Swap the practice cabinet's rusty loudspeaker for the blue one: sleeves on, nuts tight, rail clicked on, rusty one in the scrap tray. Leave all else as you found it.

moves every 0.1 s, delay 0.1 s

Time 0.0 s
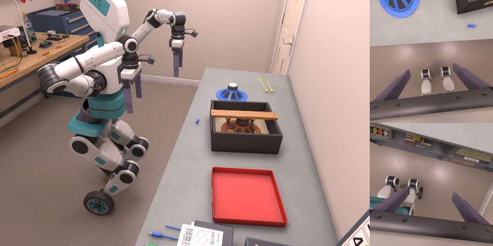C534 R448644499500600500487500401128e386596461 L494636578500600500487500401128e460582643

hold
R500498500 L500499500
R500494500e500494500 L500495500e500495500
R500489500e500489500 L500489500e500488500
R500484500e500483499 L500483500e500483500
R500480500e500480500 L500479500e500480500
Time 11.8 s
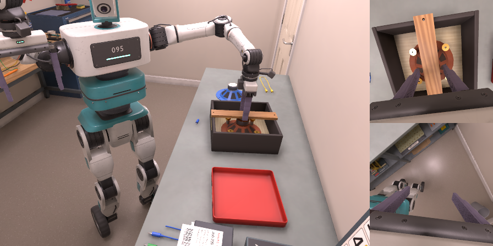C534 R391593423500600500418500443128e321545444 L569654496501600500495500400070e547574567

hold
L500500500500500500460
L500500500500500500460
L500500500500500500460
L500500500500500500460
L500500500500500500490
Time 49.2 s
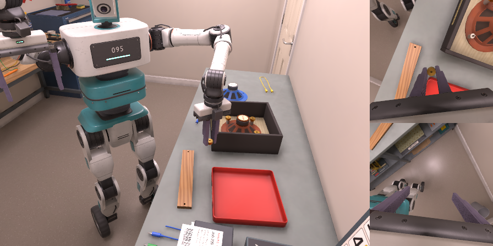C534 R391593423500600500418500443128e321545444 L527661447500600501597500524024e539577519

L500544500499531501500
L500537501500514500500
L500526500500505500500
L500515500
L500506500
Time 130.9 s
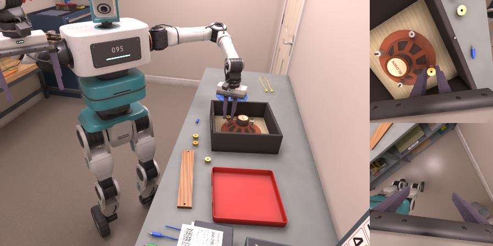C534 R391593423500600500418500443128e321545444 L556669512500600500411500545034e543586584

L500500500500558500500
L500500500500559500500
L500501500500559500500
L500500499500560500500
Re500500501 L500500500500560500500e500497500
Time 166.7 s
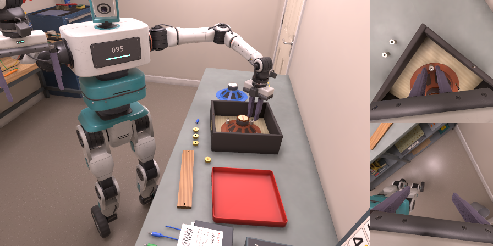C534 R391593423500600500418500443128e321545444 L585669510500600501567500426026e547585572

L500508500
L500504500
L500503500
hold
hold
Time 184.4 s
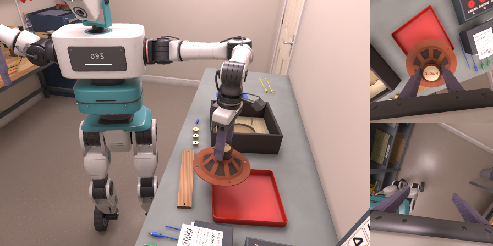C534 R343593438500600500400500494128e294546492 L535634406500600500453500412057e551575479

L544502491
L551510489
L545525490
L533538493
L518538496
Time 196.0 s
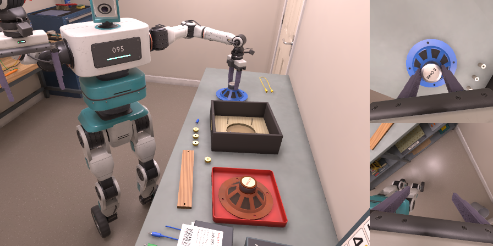C534 R392592423500600500418500442128e322545443 L573659593499600500538501408057e506593625

L500438498500497499500e503493499
L499438488500496500500e509478497
L499447475500495500500e512467493
L498466456500495500500e519475488
L497485442500495499500
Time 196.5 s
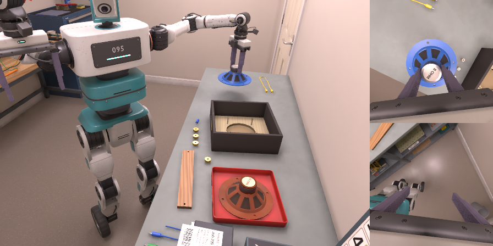C534 R391592423500600500418500442128e322545443 L573635582499600501546501411057e512582622

L497495437499494499500
L497497437499494500500
L497498437499494500500
L497498437500494500500
L497497437500494500500
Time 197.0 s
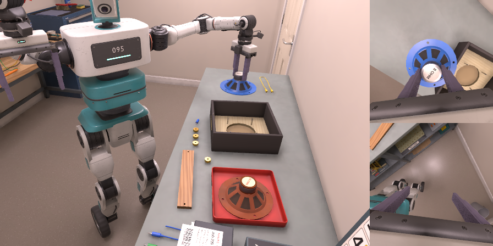C534 R392592423500600500418500442128e322545443 L572634544499600501556501417057e529583607

L496497437499494500500
L496498437499495500500
Re499500500 L496498438499495499500e524503452
L496499437499494499500e520501450
L497503440499494499500e516501450
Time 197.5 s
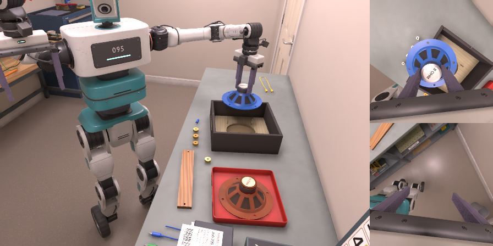C534 R392592423500600500418500442128e322545443 L571634513500600500564500423057e544586581

L497521452500496500500
L499536466499498500500
L499538484499499500500
L500529496
L500514502
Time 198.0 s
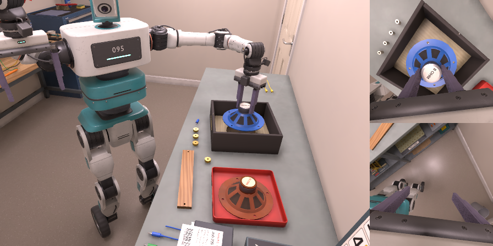C534 R392592423500600500418500442128e322545443 L570650497500600500568500426057e547591568

L500503502
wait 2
L499498500
L499500499500501500500
L499502498
L499503499
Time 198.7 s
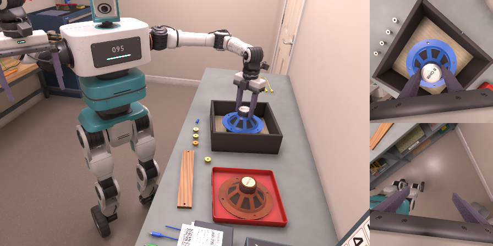C534 R392592423500600500418500442128e322545443 L570653497500600500567500426057e547591568

L499503500
L499503500
L500503500
L500503500
L499503500
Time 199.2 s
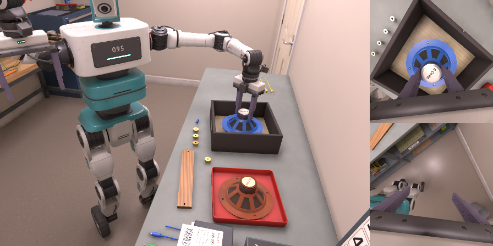C534 R392592423500600500418500442128e322545443 L570656497500600500567500426057e547592569

L499503500
L499503500
L500503500
L500503500
L500503500
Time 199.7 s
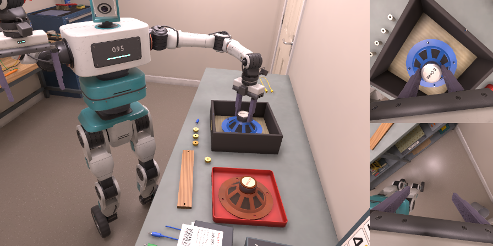C534 R392592423500600500418500442128e322545443 L570659497500600500567500426057e547593569

L499503500
L499503500
L500503500
L500503500
L500503501
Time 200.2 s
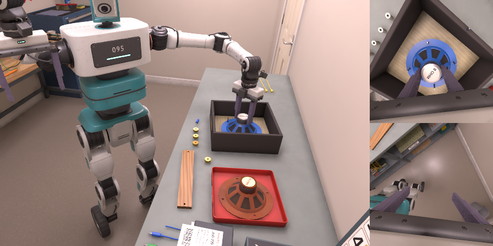C534 R392592423500600500418500442128e322545443 L570662497500600500567500426057e547594569

L499501501
L500501500500500500523
hold
L500500500
hold
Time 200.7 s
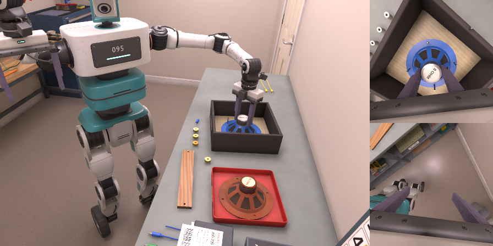C534 R391592423500600500418500442128e322545443 L570663497499600500567500426063e547594568

hold
hold
L500501500
hold
hold
L499486501
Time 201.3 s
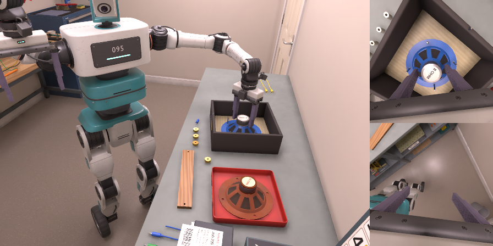C534 R391593423500600500418500442128e322545443 L570663497500600500567500426080e547594569

L499471504500500500460
L496463519500500500460
L493465536501500500460
L491478551
L488492559500500501466
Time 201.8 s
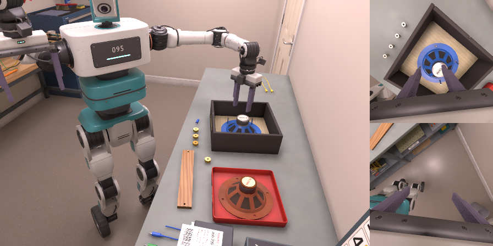C534 R391593423500600500418500442128e322545443 L567648511501600500567499426041e544589582

L487500562
L488501562
L488507561e465488550
L489515556e464491542
L492533539
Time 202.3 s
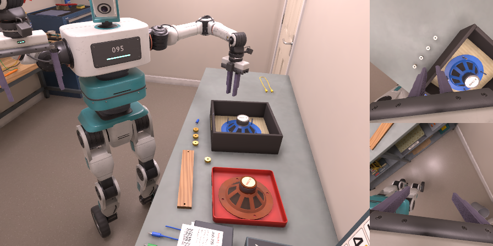C534 R391592423500600500418500442128e322546443 L559652546500600499567499426028e525582611

L496547521
L499545508501500500500
L500533503
L500517501
hold
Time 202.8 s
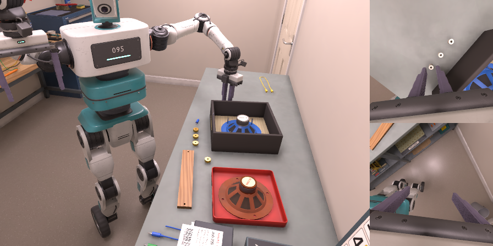C534 R391592423500600500418500442128e322546443 L559670549500600500567500426028e524580612

hold
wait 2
L500510500
L500519500
L500517500
L500511500
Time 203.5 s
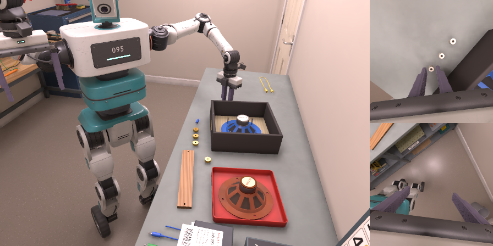C534 R391592423500600500418500442128e322546443 L559675549500600500567500426028e525581611

L500506499
L500503500
hold
hold
L500500500500500500484
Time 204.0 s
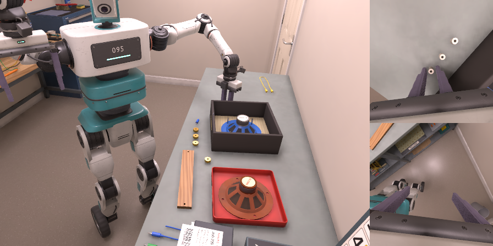C534 R391592423500600500418500442128e322546443 L559677549500600500567500426028e526581610

hold
hold
hold
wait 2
L500487500
L500472500
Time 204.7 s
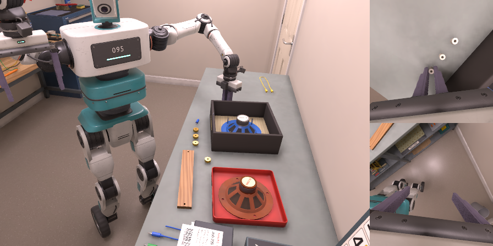C534 R391592423500600500418500442128e322546443 L558677549500600500567500426015e525581611

L500456500e491501509
L499447497
L498449484
L497457469
L497474453
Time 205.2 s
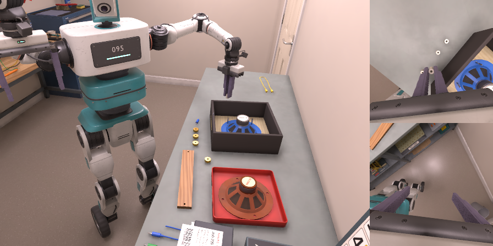C534 R391592423500600500418500442128e322545443 L558652545500600500567499426015e526582611

L496490443
L495499439
L495501439
L495500439
L495501439
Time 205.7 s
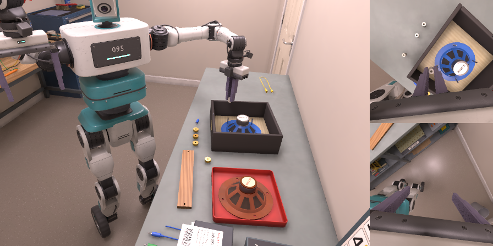C534 R391592423500600500418500442128e322545443 L556647510500600501567501426015e543588584

L495503439
L496508442
L497522455e504508460
L498535470e501508475
L499533486e499511490
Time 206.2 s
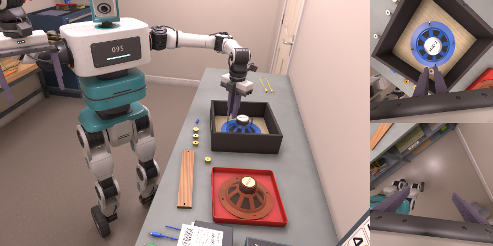C534 R391593423500600500418500442128e322545443 L554654485500600501567501426015e548594558

L500524496e499508499
L501512500
hold
L500500501
hold
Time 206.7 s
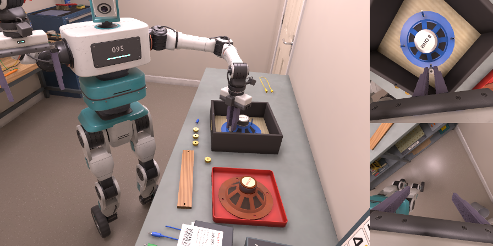C534 R391592423500600500418500442128e322545443 L554663483500600500567500426015e548596558

hold
L500502500
L500503500
L500504500
L500505500
L500506500
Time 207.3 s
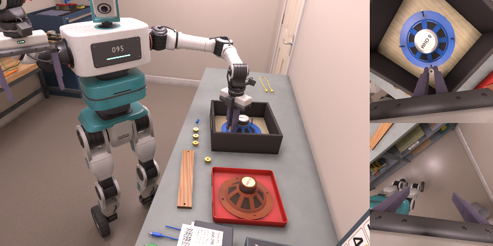C534 R391592423500600500418500442128e322545443 L554664483500600500567500426015e548596558

L500506500
L500506500
L500506500
L500506500
L500505500
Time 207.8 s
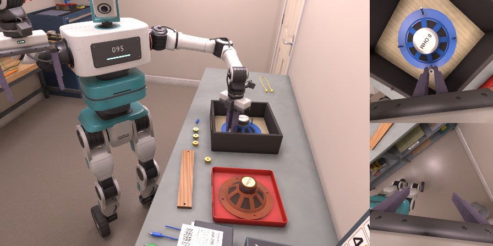C534 R391592423500600500418500442128e322545443 L554668483500600500567500426015e548597558

L500505500
L500506500
L500506500
L500505500
L500505500
